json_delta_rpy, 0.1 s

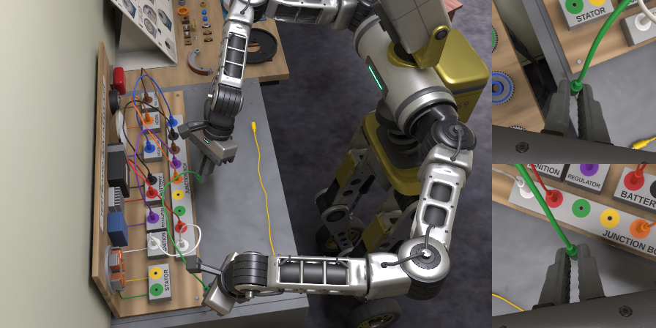R 533 37 136, 38 23 -90, 45 -89 -4, 10. L 573 329 135, 33 -31 -89, -64 -77 2, 10. Base. Camera 600 775 1174, -14 -58 -81, -97 24 -1

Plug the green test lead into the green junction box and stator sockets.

{"right": {"position": {"x": 10.0, "y": 4.4, "z": -5.6}, "rotation": {"roll": 1.0, "pitch": -1.2, "yaw": -0.8}, "grip": 0.00}, "left": {"position": {"x": 16.1, "y": -9.8, "z": -5.1}, "rotation": {"roll": -1.3, "pitch": -0.5, "yaw": 1.2}, "grip": 0.00}}
